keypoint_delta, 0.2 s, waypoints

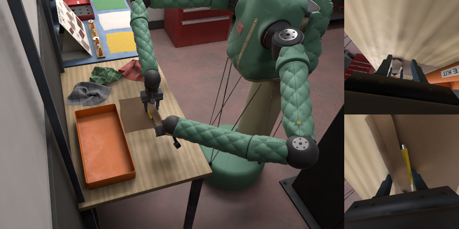R -51 1146 1148, -1 100 1, -95 0 -31, 51. L 16 1111 957, -18 82 54, -95 0 -31, 50. Base. Camera 2011, 4 72 70, 100 -5 0

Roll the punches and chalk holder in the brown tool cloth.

R498499500498500499507502502 L500500500 B500500500
